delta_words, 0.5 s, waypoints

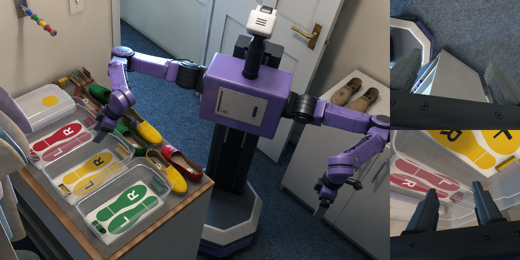R -245 1231 1119, -47 88 -5, 11 0 -99, 50. L 583 1225 858, 0 100 0, -30 0 -95, 94. Base. Camera 2204, 8 72 69, 99 -11 0

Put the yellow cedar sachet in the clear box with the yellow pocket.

R left 67 down 3 away 207 cw 23 L right 0 tipaway 0 B500500500
